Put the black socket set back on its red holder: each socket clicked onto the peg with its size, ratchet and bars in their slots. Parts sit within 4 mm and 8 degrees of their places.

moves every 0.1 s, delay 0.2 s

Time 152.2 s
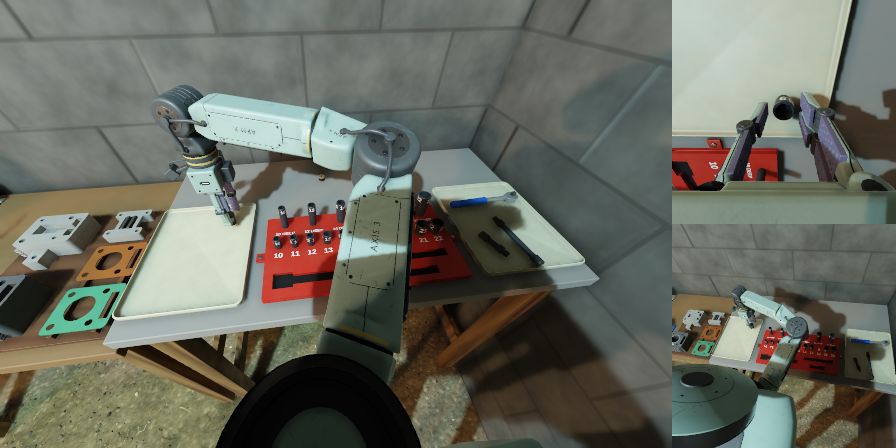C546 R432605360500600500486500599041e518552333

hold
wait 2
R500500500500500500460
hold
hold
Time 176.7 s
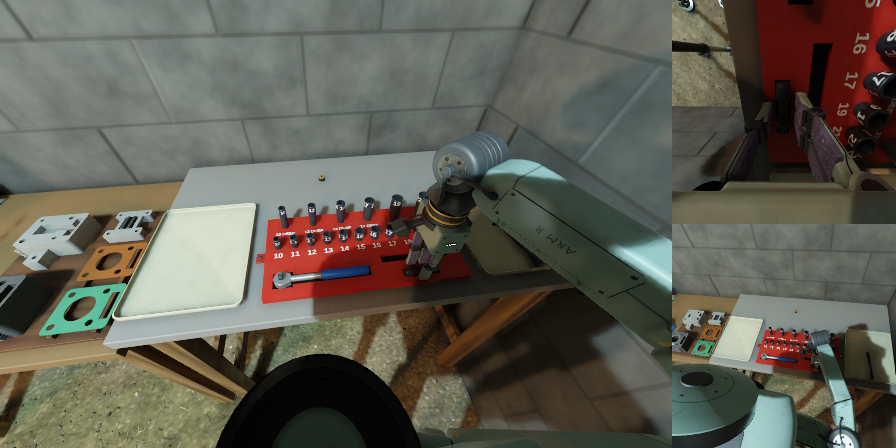C546 R545604322500600500487500599027e585556242

R537478513500520500500
R550491517500530500500
R556499519500538500500
R556501520500542500500
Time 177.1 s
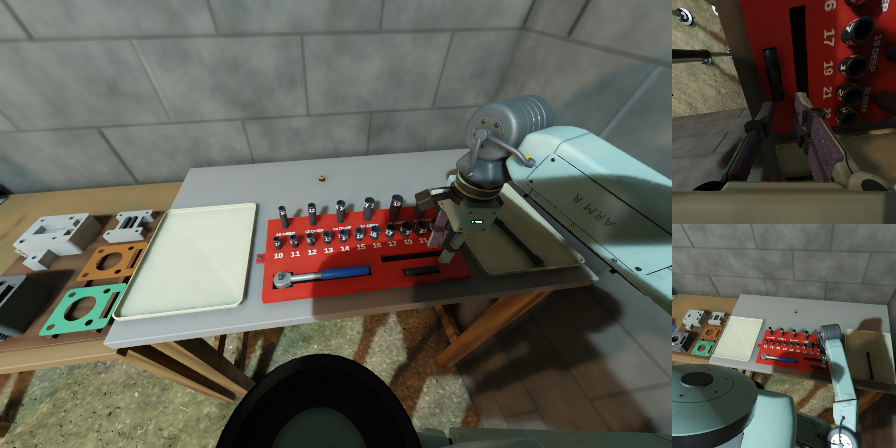C546 R560595327500600500514500599027e584551242

R556501520500544499500
R554501519500543499500
R556501519500543499500
R556501519500540499500
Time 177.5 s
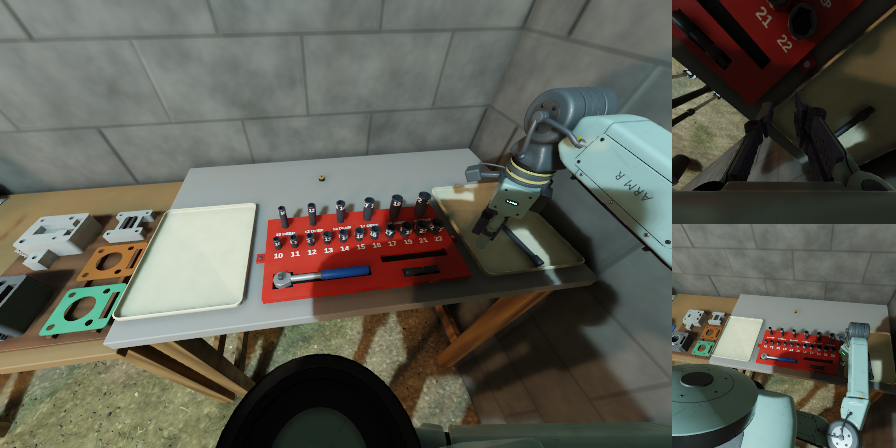C546 R580595335499600499564501577027e583549245

R552502518501533498500
R545504516501525498500
R528509511500515499500
R512512505500506499500
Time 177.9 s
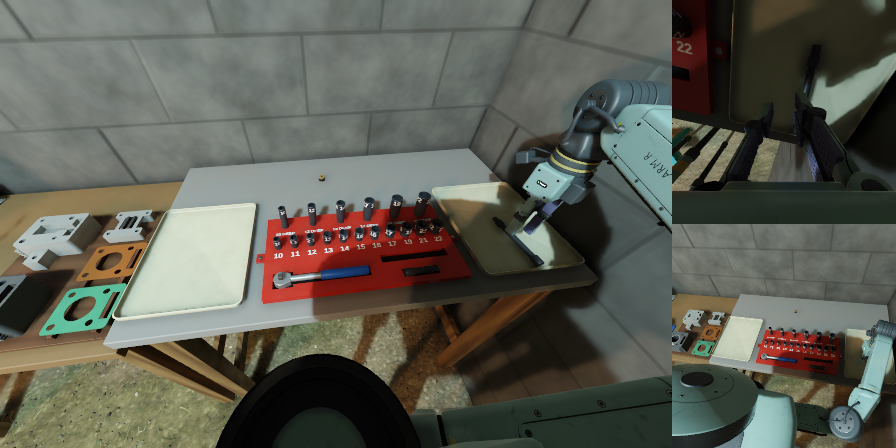C546 R605596343499600500595501530027e583548257

R503509502
hold
R500501500
hold
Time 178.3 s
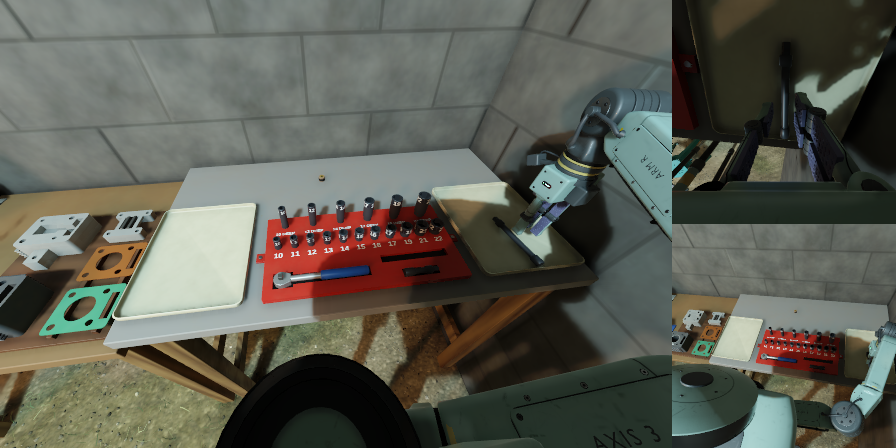C546 R608599344500600500597501525027e583550259

hold
hold
R500504500500501500500
R501509500
R501515500500501500500
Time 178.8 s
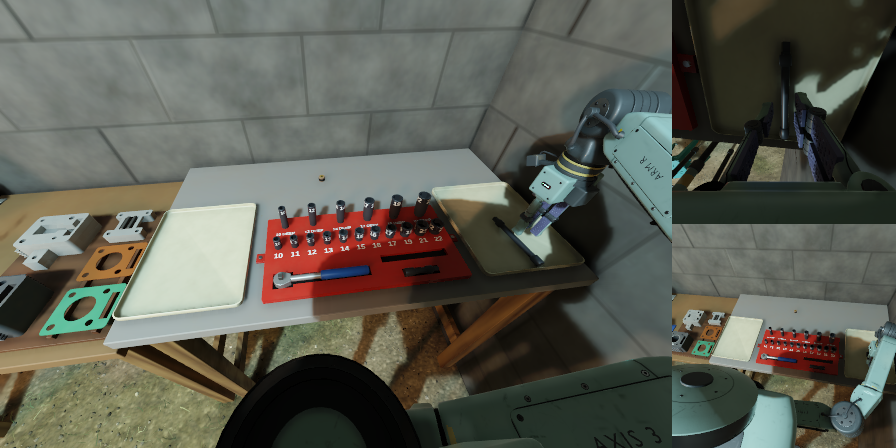C546 R608599344500600500597500525027e583550258

R500518500
R500516500
R500511500
R500506500
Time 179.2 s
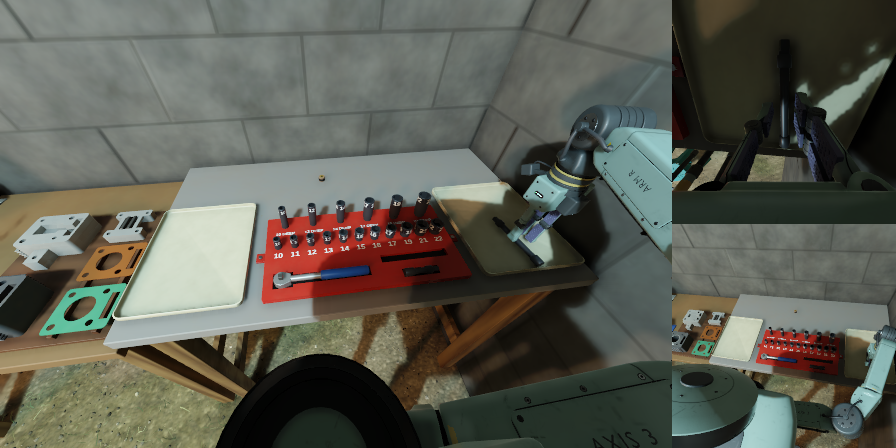C546 R608607344500600500597500524027e584553258

hold
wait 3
R500500500500500500473
hold
hold
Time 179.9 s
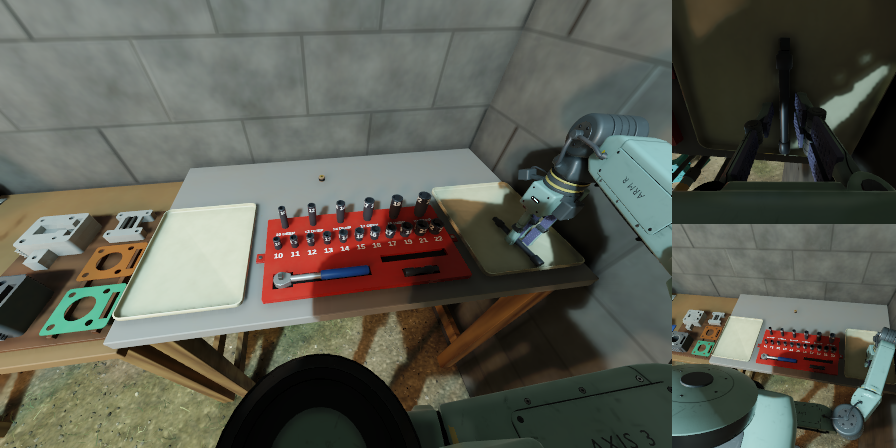C546 R608608344500600500597500524027e584554258

hold
hold
hold
hold
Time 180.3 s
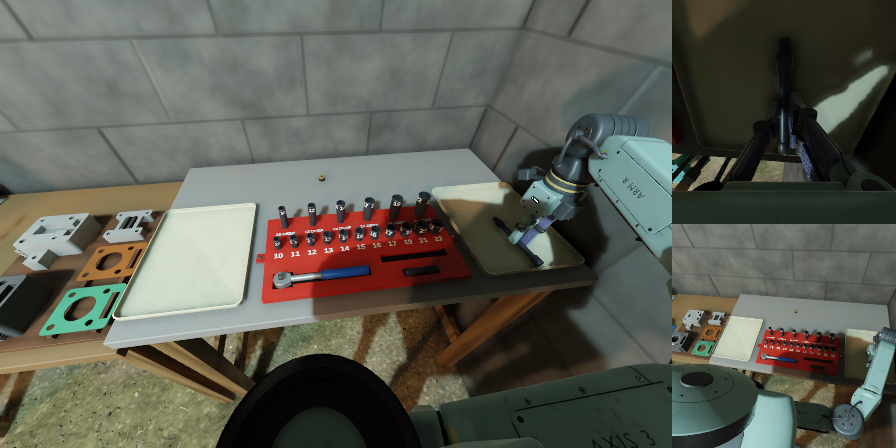C546 R608608344500600500597500524012e584554258

hold
R500496500
R500489500
R492481499500504500500
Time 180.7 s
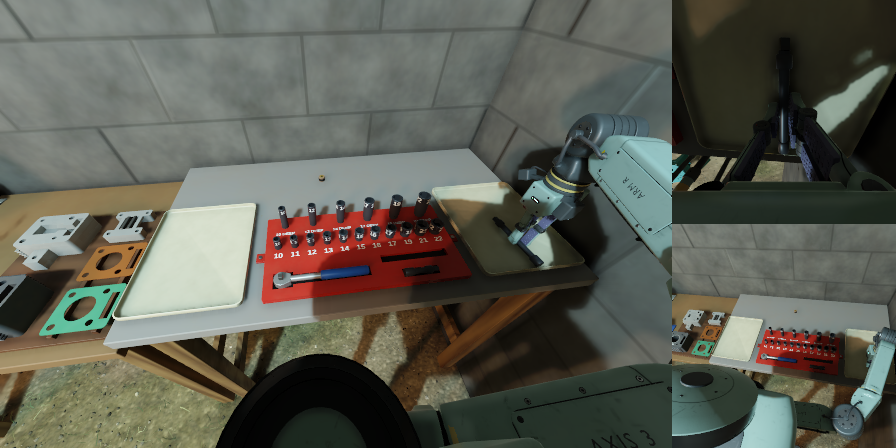C546 R608608344500600500597500524012e584554258

R478475497500511500500
R463478493500521500500e493477486
R451488490500533500500e495483482
R445496490500542500500e498492483
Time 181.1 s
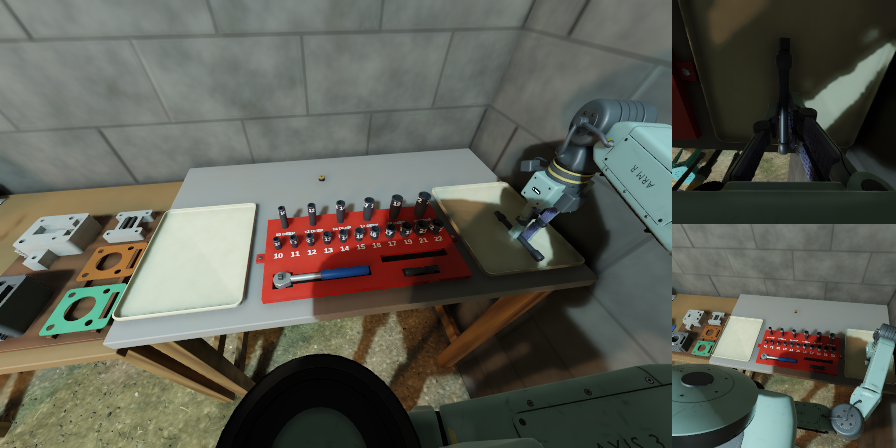C546 R602600343500600500599500513012e582547255

R446500490500545501500e500498487
R449500490500545501500e500500491
R449499491500546501500e500500494
R449498491500546501500e499498498
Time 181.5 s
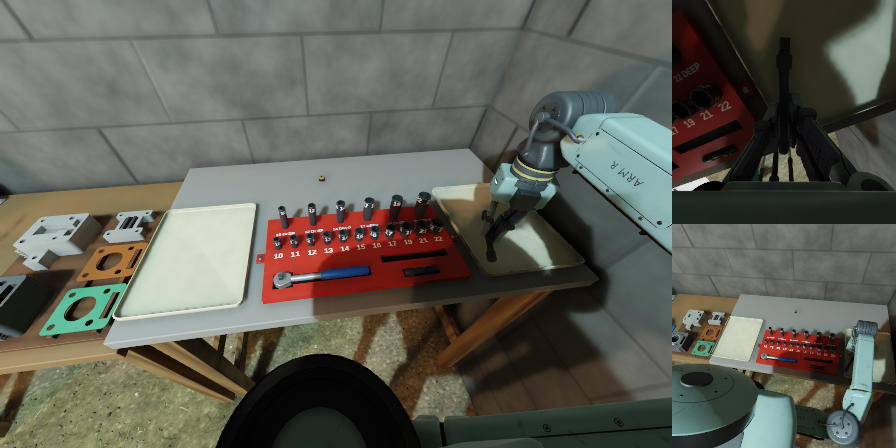C546 R583598340501600500593499462012e582545249

R445499490500546501500e501502501
R446501490500542501500e501503504
R450503491499534501500e502505509
R462507493499524501500e502506509
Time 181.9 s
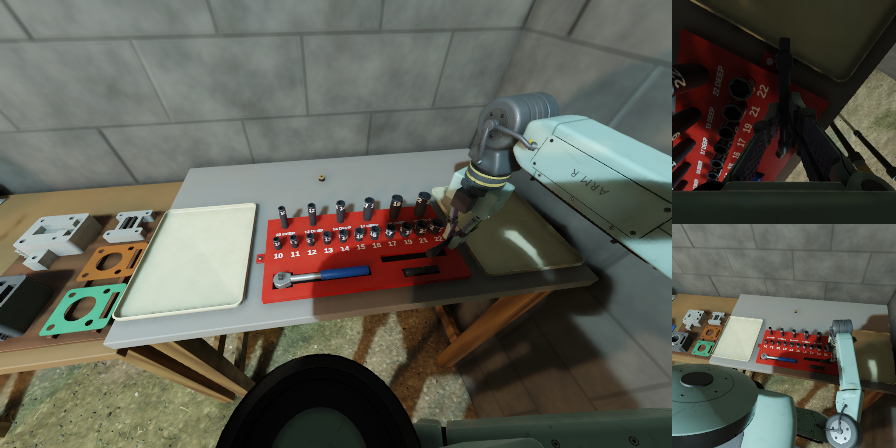C546 R560598335501600501548500412012e581545248

R480512497500511501500
R494512499500504501500
R499506500
hold
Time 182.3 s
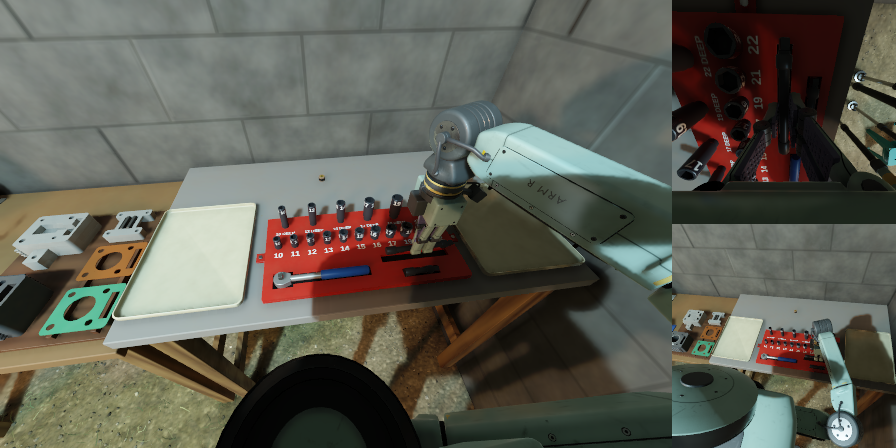C546 R545601332501600500514500401012e582546251

hold
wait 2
R499503500
R498506500500499500500
R499507500
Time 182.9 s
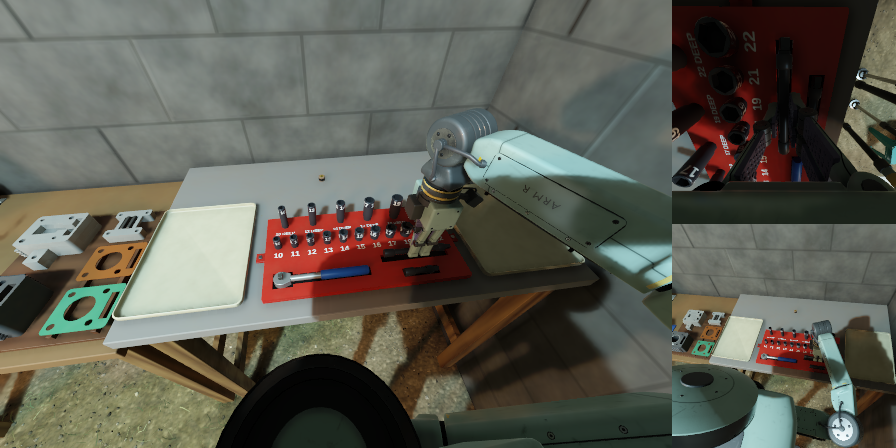C546 R544603332500600500513500401012e582547251

R500506500
R500505500
R500504500
hold
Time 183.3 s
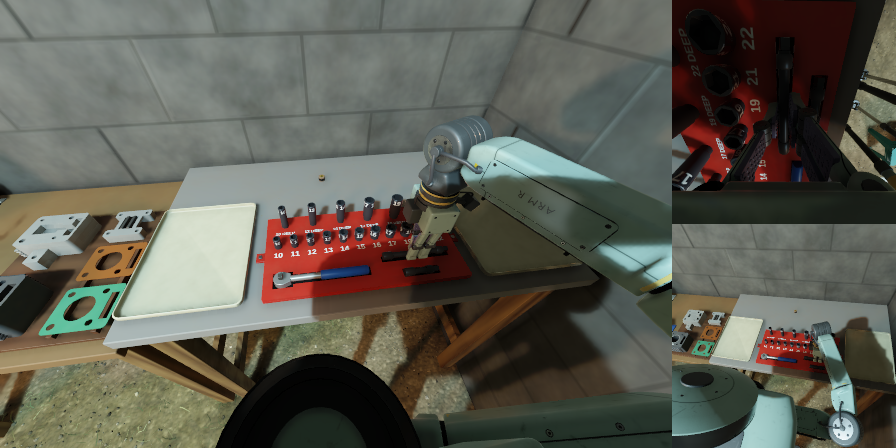C546 R544605332500600500514500401012e583548251

R500501500
hold
hold
R500501500500500500518
hold
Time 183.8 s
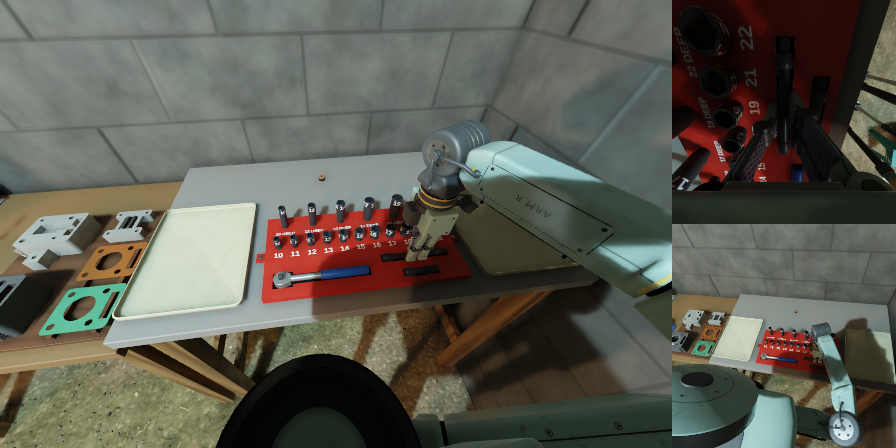C546 R544607332500600500514500401012e583548251

hold
R500501500
hold
hold
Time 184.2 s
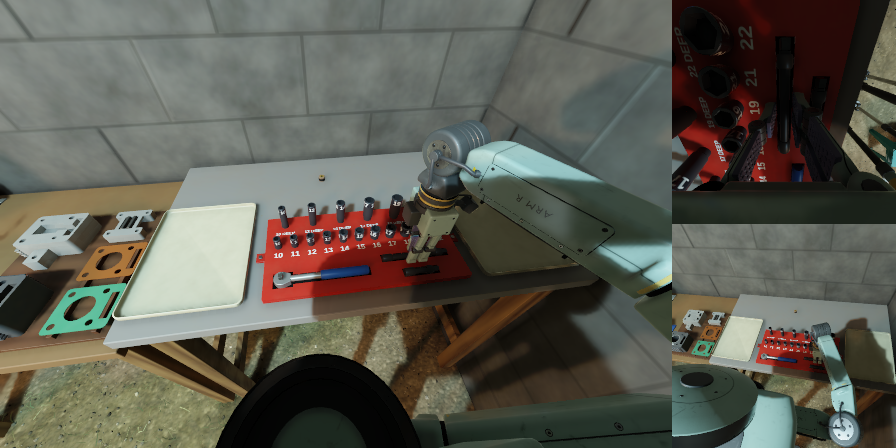C546 R544607333500600500514500401025e583548251

R500497500
R500489500
R500474500
R500458500
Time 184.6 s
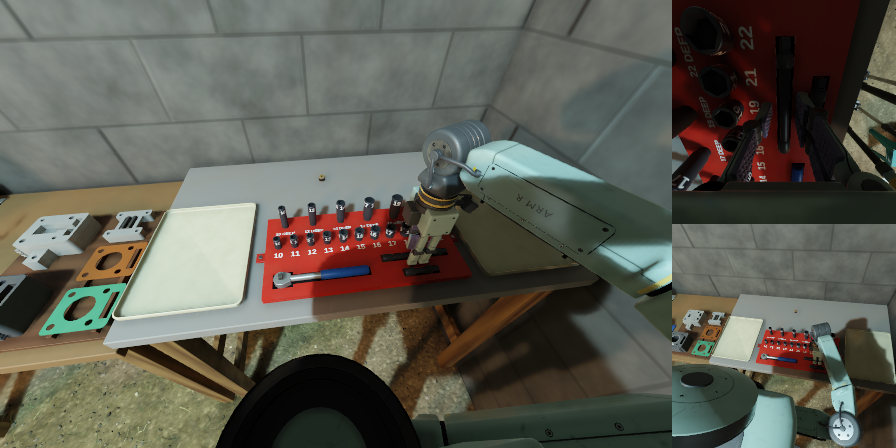C546 R544606332500600500514500401030e583548251

R500447500e496489504
R500445500e498495509
R500452500e498496511
R499466500e498496509
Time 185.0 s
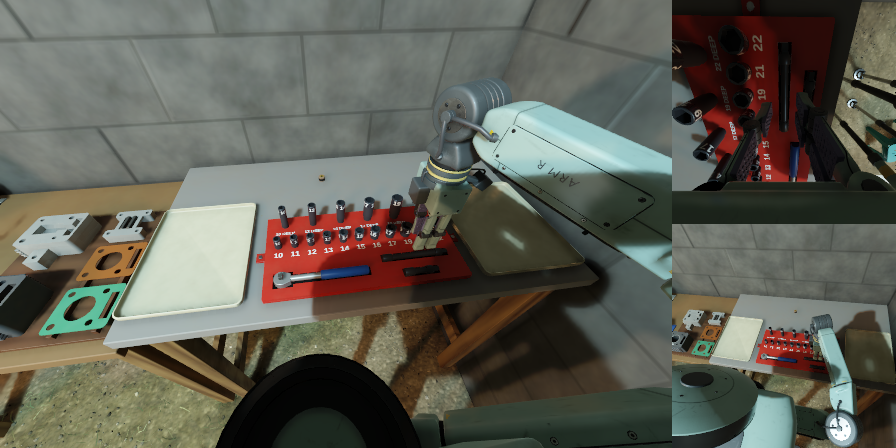C546 R544587332500600500514500401030e581543252

R500482500e499498506
hold
hold
R500500500
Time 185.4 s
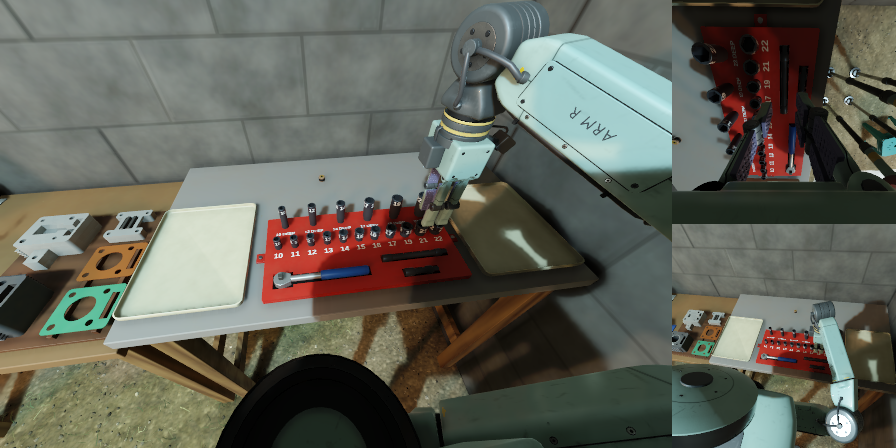C546 R544575332500600500514500401030e580542254

hold
hold
hold
hold
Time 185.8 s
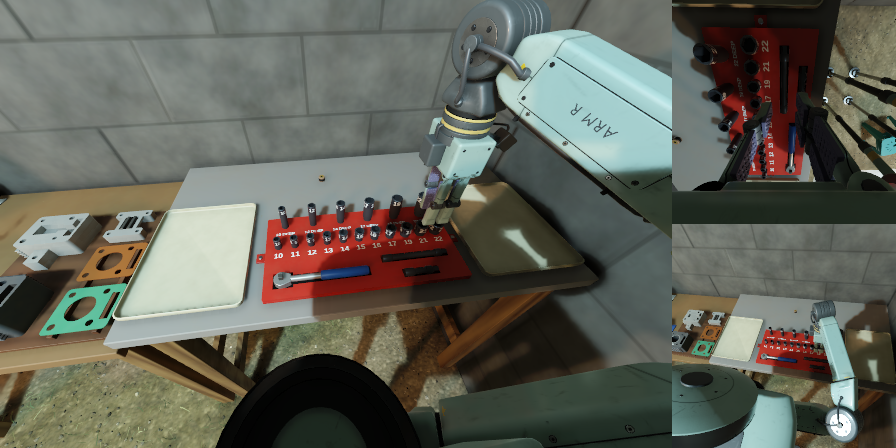C546 R544575332500600500514500401030e580542255

hold
hold
hold
hold
